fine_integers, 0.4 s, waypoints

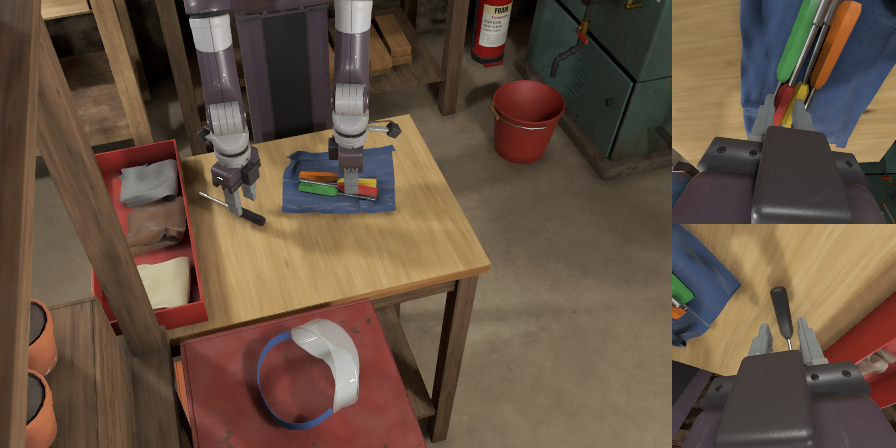R 519 -204 848, -1 1 -100, 70 -71 -1, 39. L 509 32 834, 0 0 -100, -97 25 0, 28. Base. Camera 1555 -219 1874, -66 14 -74, 23 97 -3
51947,-20366,84804,-28958,-11918,136,3852,50933,3200,83404,19211,-24811,-44,2753,0,0,0

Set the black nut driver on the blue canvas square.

51926,-20369,84750,-28958,-11919,138,3852,51036,3445,85833,19212,-24811,-44,2980,2,1,-2
